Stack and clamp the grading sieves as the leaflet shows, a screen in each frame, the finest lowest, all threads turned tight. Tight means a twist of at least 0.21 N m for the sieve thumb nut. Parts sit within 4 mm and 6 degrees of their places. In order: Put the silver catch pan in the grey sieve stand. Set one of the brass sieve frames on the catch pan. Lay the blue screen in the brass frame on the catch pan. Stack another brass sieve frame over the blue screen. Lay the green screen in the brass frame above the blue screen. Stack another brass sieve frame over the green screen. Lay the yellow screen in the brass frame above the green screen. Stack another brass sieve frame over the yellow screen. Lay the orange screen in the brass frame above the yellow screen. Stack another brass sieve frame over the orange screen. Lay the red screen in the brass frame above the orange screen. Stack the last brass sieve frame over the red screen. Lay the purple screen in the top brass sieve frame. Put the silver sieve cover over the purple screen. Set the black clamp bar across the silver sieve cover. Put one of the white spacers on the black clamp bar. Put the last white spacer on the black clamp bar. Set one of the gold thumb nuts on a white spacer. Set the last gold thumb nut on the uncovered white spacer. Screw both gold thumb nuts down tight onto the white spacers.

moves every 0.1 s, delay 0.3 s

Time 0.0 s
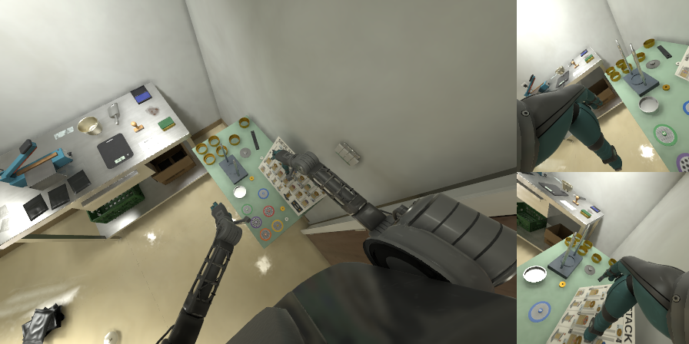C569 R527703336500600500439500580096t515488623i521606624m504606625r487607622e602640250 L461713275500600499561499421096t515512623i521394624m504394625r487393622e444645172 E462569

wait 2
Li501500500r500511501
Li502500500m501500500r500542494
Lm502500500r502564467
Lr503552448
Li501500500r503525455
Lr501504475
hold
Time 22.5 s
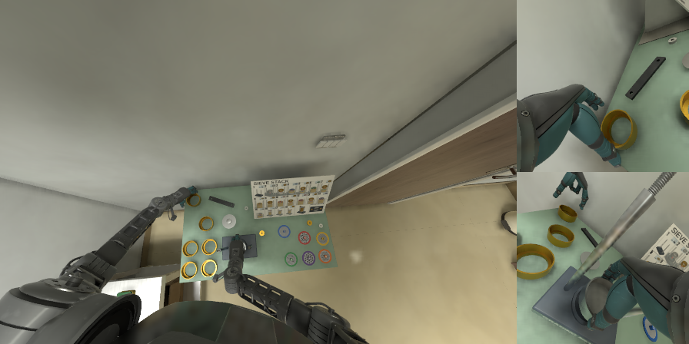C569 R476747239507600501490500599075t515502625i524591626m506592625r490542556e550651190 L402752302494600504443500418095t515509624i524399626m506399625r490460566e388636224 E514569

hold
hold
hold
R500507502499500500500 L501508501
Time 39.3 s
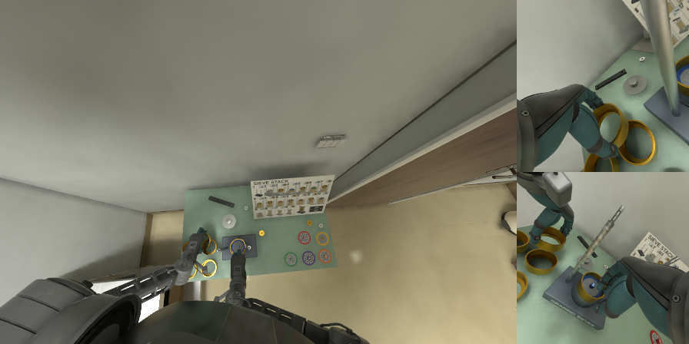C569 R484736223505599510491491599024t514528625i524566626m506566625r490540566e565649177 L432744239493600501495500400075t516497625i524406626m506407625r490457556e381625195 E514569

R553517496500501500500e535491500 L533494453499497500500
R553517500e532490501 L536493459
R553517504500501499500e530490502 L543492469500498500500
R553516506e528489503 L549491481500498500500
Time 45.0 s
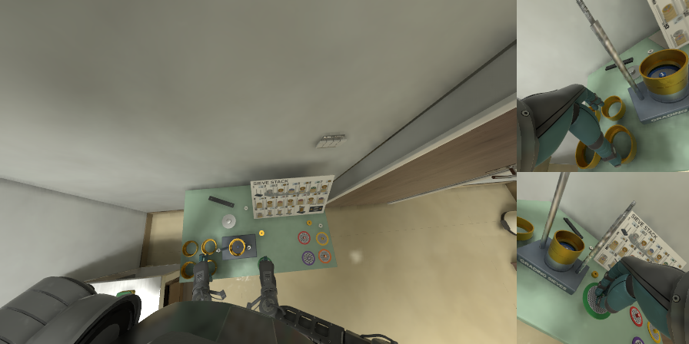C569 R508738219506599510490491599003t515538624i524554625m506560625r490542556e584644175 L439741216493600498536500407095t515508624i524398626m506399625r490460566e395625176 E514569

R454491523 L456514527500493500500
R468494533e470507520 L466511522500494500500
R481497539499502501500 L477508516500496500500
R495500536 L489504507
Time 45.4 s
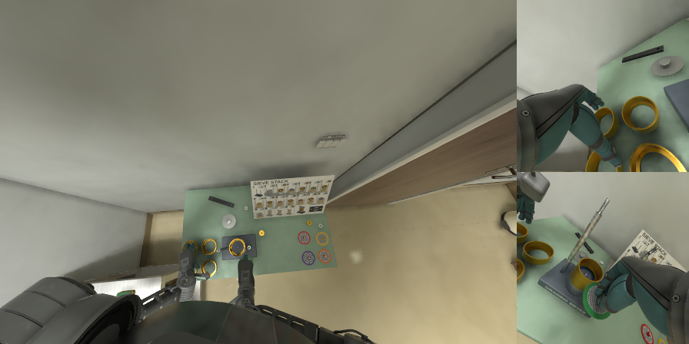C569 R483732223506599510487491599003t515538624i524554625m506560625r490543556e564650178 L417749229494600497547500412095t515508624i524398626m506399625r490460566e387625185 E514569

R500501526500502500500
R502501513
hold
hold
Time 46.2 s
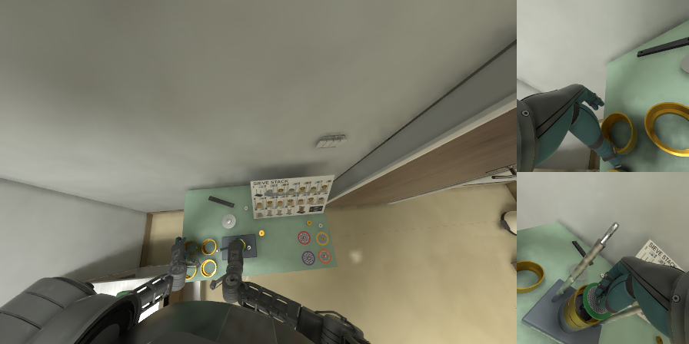C569 R477731240506599510490491599003t515538624i524553625m505560625r490543555e558651185 L408751235494600497551500414095t515508624i524398626m506399625r490460566e386626187 E514569

R499513499t499512496 L501521499t500494500i500505500m500506500
R499513500 L500519500t500488500i500511500m500512500
R500513500 L500516500i500510500m500512500
R499514501 L501509500t500496499i500508499m500505500
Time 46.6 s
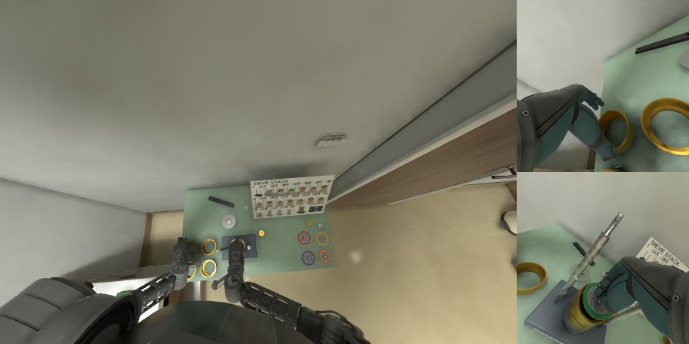C569 R476735239501599511490489599003t515538624i524553625m505560625r490543555e558651185 L409757235494600497551500414095t515508624i524398626m506399625r490460566e390629188 E514569

R500514501 Lt500497500i500499500m500501500
R500510500 L500501499t500488501i500502501m500505500r500500498
Lt500480501i499506501m500509499r500500497
Rt500513495m500490496 Lt500479501i499509501m500510500
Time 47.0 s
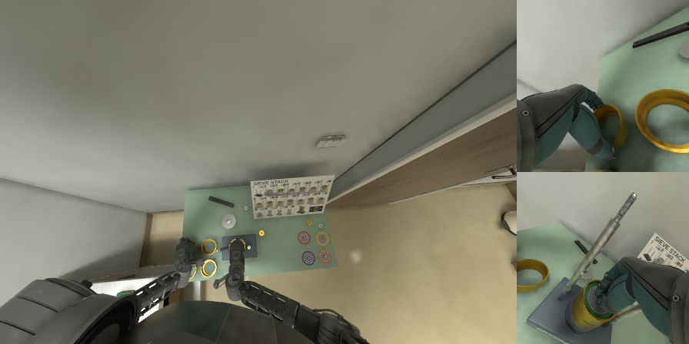C569 R476741240500599512490488599003t514538624i524553625m505560625r490543555e554651187 L409763235494600497550500414077t515500624i524408625m506408625r490460566e394633190 E514569

Rt501515494i499496498m500489495 Lt501479500i499511500m500513499r500500497
Rt501512495m500492496 Lr500500497
Rt500504499i500499500m500497499
Rt500499500i500501500m500501500 Lr500500497
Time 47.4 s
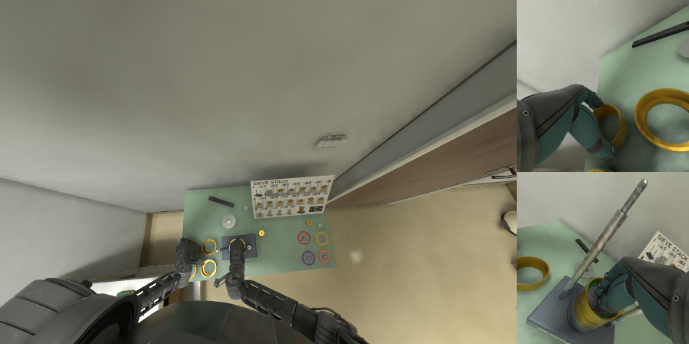C569 R475742240500599512490488599003t514539624i524553625m505560625r490543555e554651187 L409763235494600497551500414075t515497625i524408626m506408625r490459563e394633190 E514569

Rt500496500i500504500m500503500
R501501499t500495500i500506500m500505500
Rt501492500i501511500m500506499r500498504 Lm500512499r500499497
Rt502491501i500509500m501504500r500497506
Rt502491501i500505500m501499500r500497507
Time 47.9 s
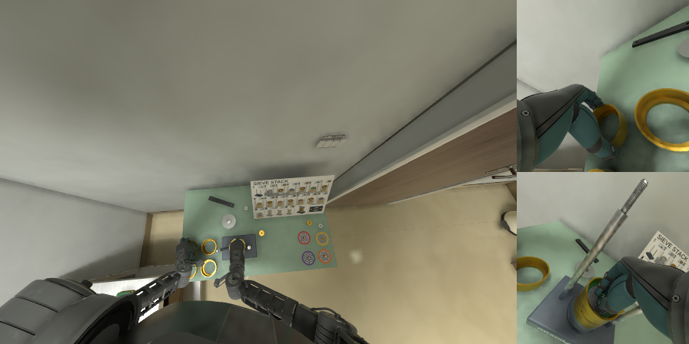C569 R475742240500599512490488599005t513537624i524554625m505562626r490543555e554651187 L409763235494600497551500414075t515498625i524408626m506408625r490459559e394633190 E514569

Rm501498501r500499506 Lr500499499
Rt501494501i500499500m501497500r500500505
R501499499m500498500
R501491499t500495502m500499500e506500501
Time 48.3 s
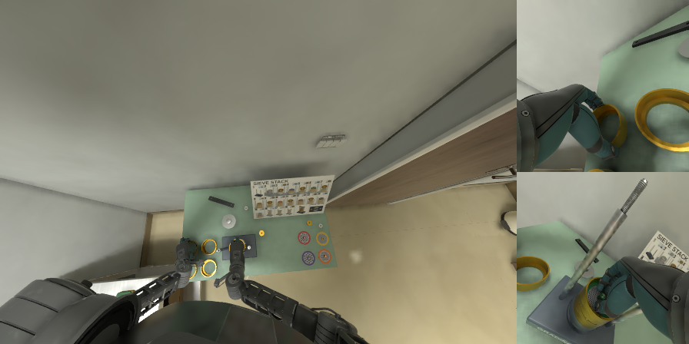C569 R476742240500599512490488599018t515532623i524564625m506565625r490540561e554651187 L409763235494600496551500414075t515498625i524408626m506408625r490458556e394633190 E514569

R500481499e511500498 L500499500
R499473496t500502500m500501500e512500494 L500492500
R499473488t500502499i500503500m500504500 L501483499e487489496
R497475477499500499500 L507475493500501500500
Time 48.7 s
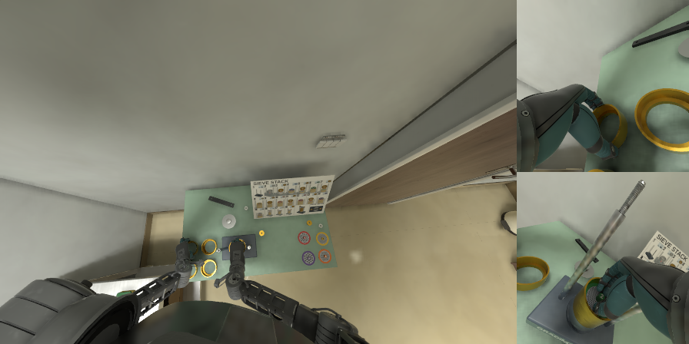C569 R476741239500599511490489599022t516526624i524563625m506562625r490540566e555651187 L409763235494600496551500414075t515498625i524408626m506408625r490458556e394633190 E514569

R499480469499500498500 L517472487500503500500
R511488466 L528470479500506500500
R528497469500500498500 L536470474500508500500
R543504477e538493488 L542473474500508500500
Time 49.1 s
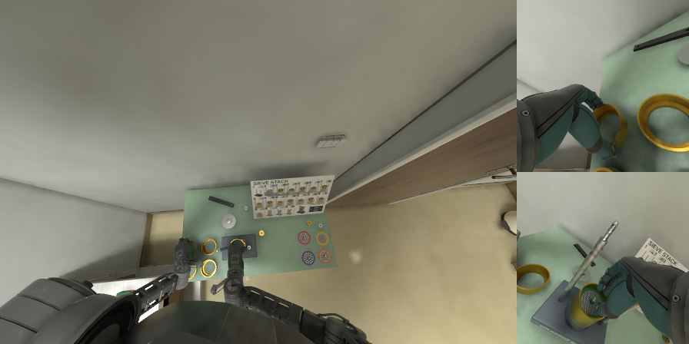C569 R475729234501599511490489599024t516527624i524566625m506566625r490540566e560650181 L411756233494600497550500413075t515498625i524408626m506408625r490458556e389628187 E514569

R550509482500499499500e543490493 L545477474500508500500
R555512491500500499500e544488496 L547481475500509500500
R556514498e541487498 L548484475500509500500
R556515505500501499500e538486501 L549487477500509500500
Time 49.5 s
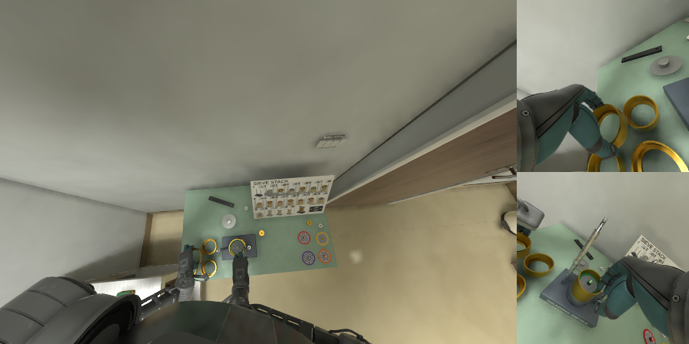C569 R484728223503599511490490599024t516527624i524566625m506566625r490540566e569648176 L423745225493600497542500409075t515498625i524408626m506408625r490458556e388623181 E514569

R556515509e535485503 L551487479500510500500
R554514512500501500500e532485504 L552487484500510500500
R554514514500501500500e530486506 L553487490500510500500
R554514516500502499500e527486507 L553486503500509499500
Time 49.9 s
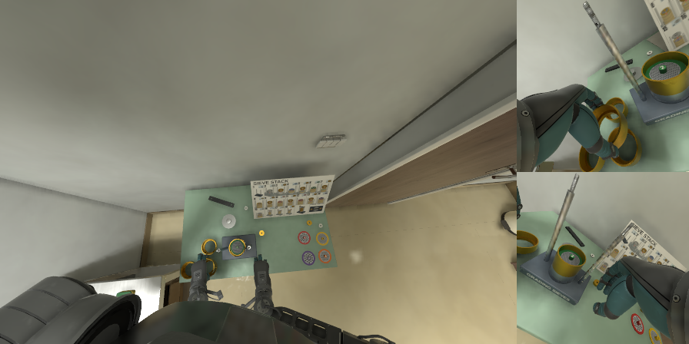C569 R510734222504599510490490599024t516527624i524566625m506566625r490540566e590642175 L445737214493600498529500404075t515498625i524408626m506408625r490458556e395624175 E514569

R554515518500502499500 L550485514500509499500
R552515519 L541486529500507500500
R552515520500501500500 L531488541500506500500
R553514519500502500500 L518491548e507515516
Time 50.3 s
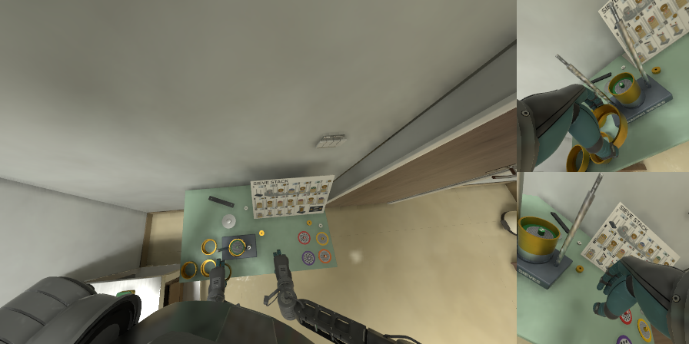C569 R530739226505599510492490599024t516527624i524566625m506566625r490540566e599637177 L464732211493600499517500401075t515498625i524408626m506408625r490458556e402627173 E514569

R553514520 L505494547
R552513520e514490510 L498497538500499500500
R553513520e512491511 L496498526
R553512519500499499500e510492510 L497499513
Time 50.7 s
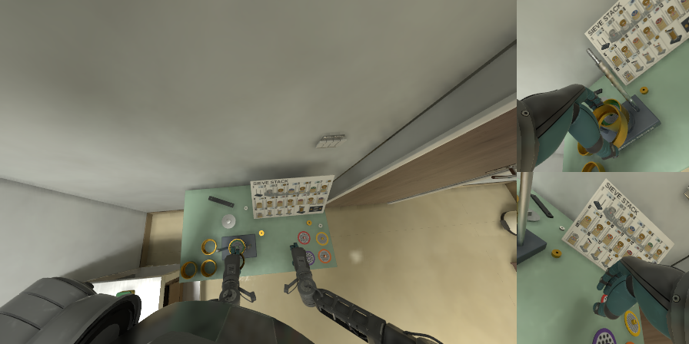C569 R551745234505599510494491599024t516527624i524566625m506566625r490540566e607632180 L478727226493600499508500400075t516498625i524408626m506408625r490458556e408632176 E514569

R553512519e507494509
R551510519501498500500e506496510
R547509518501498500500 L500500500
R537507514500498499500
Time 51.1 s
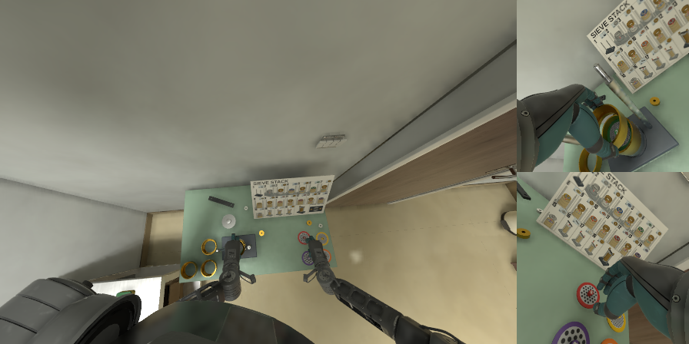C569 R573750243506599509494491599024t516527624i524566625m506566625r490540566e612628184 L477727238493600499509500400075t516498625i524408626m506408625r490458556e408635181 E514569

R525505509500498500500
R513502505500499500500
hold
hold
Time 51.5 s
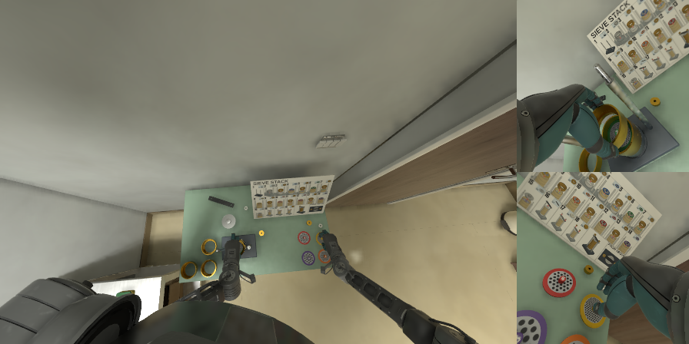C569 R593754250506599509491491599024t516527624i524566625m506566625r490540566e613627188 L477727238493600499509500400075t516498625i524408626m506408625r490458556e408635181 E514569

R499500500
R500501500 L500501500
R500507499 L499508500
R500514498 L498515501499499501500
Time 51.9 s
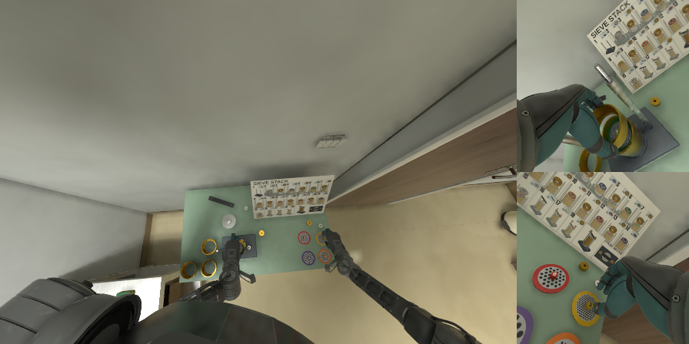C569 R595754251506599510490491599024t516527624i524566625m506566625r490540566e613627188 L476727238493600499509500400075t516498625i524408626m506408625r490458556e408635181 E514569

R500520497 L498516501
R500521498t499505500i500496500m500495500 L500513501
R500519499 L500511500
R500515499i500496500m500495500 L500510500
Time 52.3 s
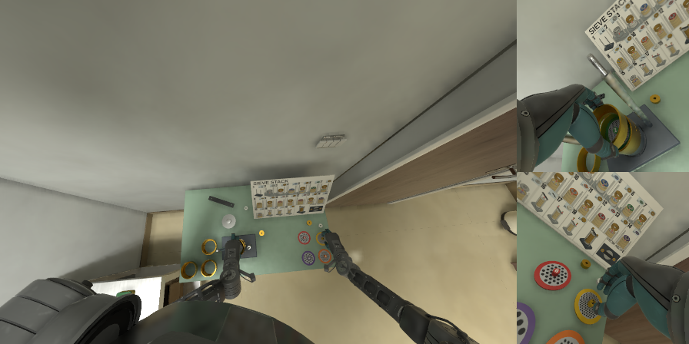C569 R595759250506599510490491599024t516527624i524566625m506566625r490540566e610630190 L476731238492600498510499401075t516498625i524408626m506408625r490458556e410637182 E514569

R500509500t500504500i500496500m500495500 L501506500
R500504500t500504500i500496500m500495500
Ri500496500m500497500
Rt500504500i500495500m500500499
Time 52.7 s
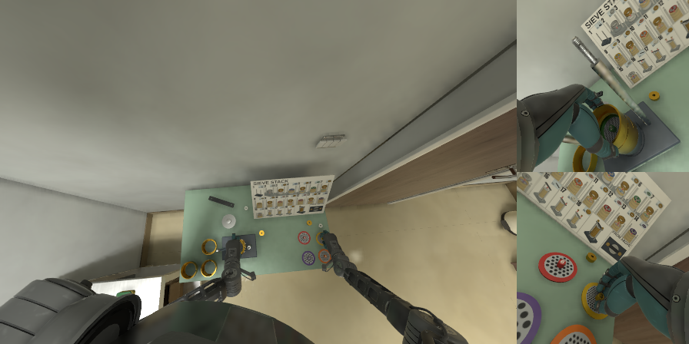C569 R596765250506599510490491599015t515532624i524562625m506561625r490540566e605634192 L476735238492600498510499401075t515498625i524408626m506408625r490458556e411638183 E514569

Rt500504500i500495500 Lt501484500i499507501m500509500r500499500
Rt501501500i499499500m500497499 Lt500495500i500502500m500503500r500499500
Rt502508497i498496498m499492498r500500498 Lt500501500i500499500m500499500r500501500
Rt502515494i498493496m499489496r500500497 Lt500503500i500497500m500497500r500501500
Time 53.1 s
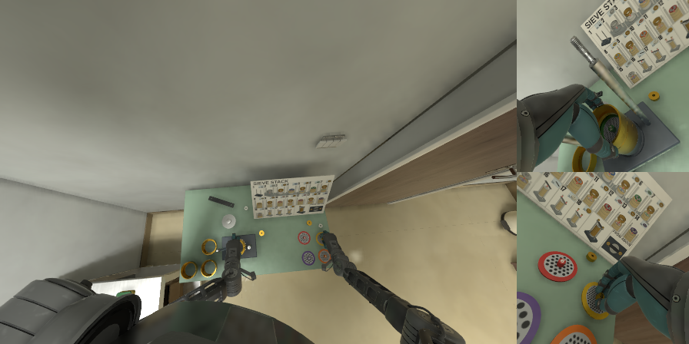C569 R596765250506599510490491599008t514536624i524558626m507559625r490540566e604635193 L476735238492600498510499401075t515498625i523408626m506408625r490458556e411638183 E514569

Rt503518493i498491496m499490495 Lt500505500i500495500m500495500
Ri498491497m500490496r500500497 Lt500507500i500493500m500492500r500501504
Rr500500497 Lt500505500r500502506
Rt502517494 Lm500497500r500501508
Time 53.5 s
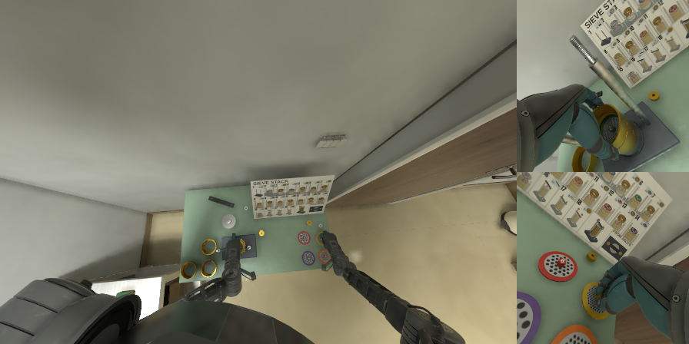C569 R596765250506599509490491599005t515538623i524557625m506557625r490540563e604635193 L476735238492600498510499401082t515502624i523405626m506405625r490458556e411638183 E514569

R500499499r500500497 Lr500501506
R500492499 Lr500500504
R498484499 L500498500
R490479497r500501498 L500489500r500500501
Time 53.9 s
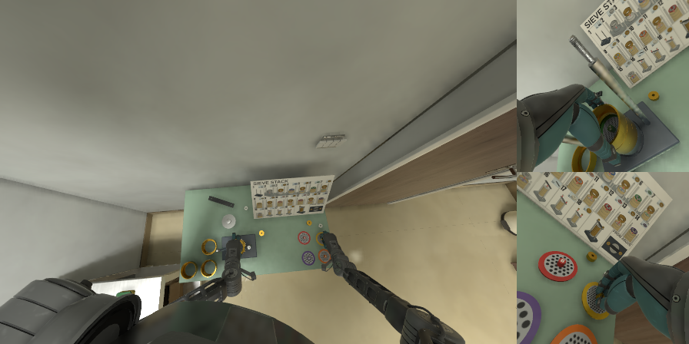C569 R595765250506599509490491599005t515537624i523557625m507557625r490540560e604635193 L476735238492600498510499401093t515507624i524399625m506399625r490460564e411638183 E514569

R478480494500501500500 L500480499
R462481488 L501476493500501500500
R453481485500502500500r500501498e504495487 L504477484t500501500i500499500m501499500
R447481482e501498490 L507480471500502500500
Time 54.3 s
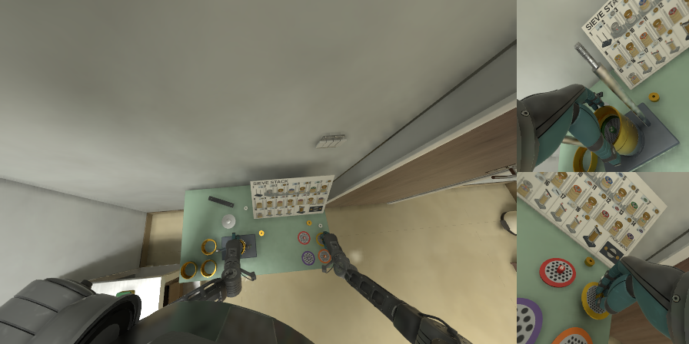C569 R591758249506599509491491599005t515537624i523557625m507557626r490541558e610631187 L476731238492600498510499401093t515507624i524399625m506399625r490460566e410636181 E514569

R447481482500501500500 L507485460t500501500
R445482481500501500500 L498494454500502500500m500499500
R445483481500502500500 L485503455501502500500e483485492
R445483482 L469512462501502500500
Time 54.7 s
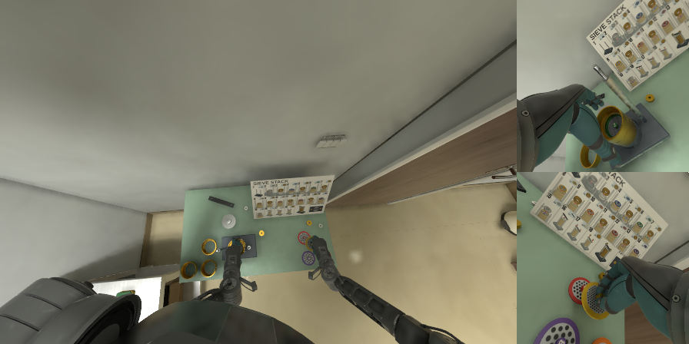C569 R571750242506599510493491599005t515537624i523557625m507557626r490542556e610629182 L478723228492600498508499400095t515508624i524398625m507399625r490460566e408632175 E514569

R445483483 L460517467500502500500
R446483482e484511494 L455520472
R446483482499499500500 L452521477500501500500
R446483483499498500500 L449521486500501500500
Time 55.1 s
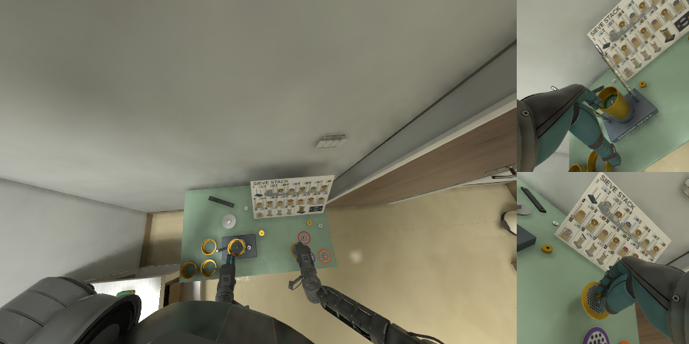C569 R549743234506599510495490599005t515537624i523557625m507557626r490542556e605633178 L469726211492600500505500400095t515508624i524398625m507398625r490460566e399626173 E514569

R445483483500497500500 L448520493
R444483484500496500500 L447519501
R445482487500497500500e472514497 L447519507500500499500
R445483490500497500500e469515500 L447521510500499499500
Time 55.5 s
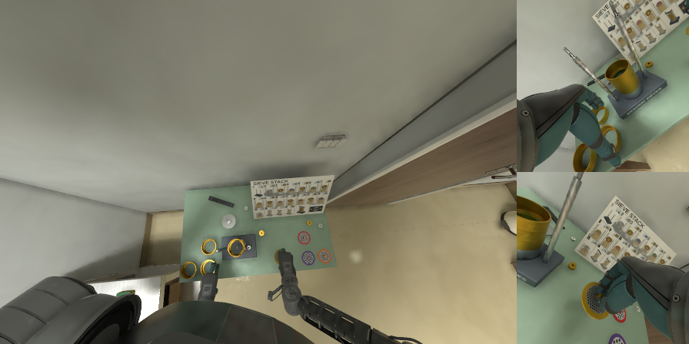C569 R526737227506599510492491599005t515537624i523557625m507557626r490542556e597638175 L448735204492600500504500400095t515508624i524398625m507398625r490460566e389621177 E514569

R443484492500497500500t501517493r500501500e465515500 L449522509500498500500
R443484494499497500500e461514499 L452523506500497501500
R443484498e459513501 L456523505500496500500
R447486508e458512506 L465518505500496500500
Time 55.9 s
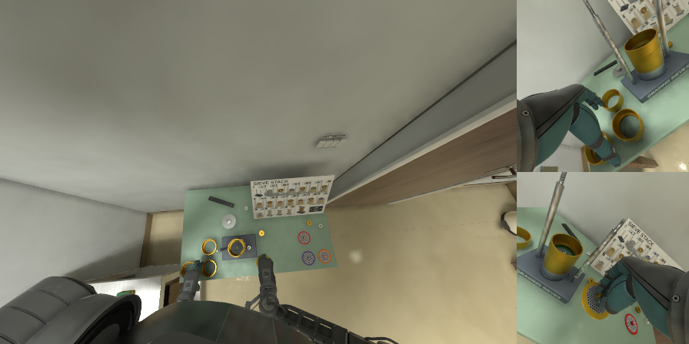C569 R503730222506599510488491599005t515537624i523557625m507557626r490542556e584644174 L427743207493600500505500400095t515508624i524398625m507398625r490460566e382619183 E514569

R452490518500500501500 L476512502
R466494531500501501500 L489506501
R480499539500502500500
R493501537500503500500 L501501500
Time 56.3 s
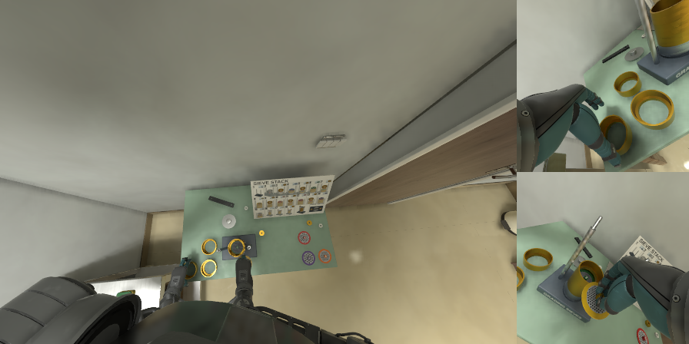C569 R482724225506599510487491599005t515538624i523557625m507557626r490543556e567649176 L412751208493600499510500400095t515508624i524398625m507398625r490460566e381620187 E514569

R498502528
R501501514 L500500499
hold
hold
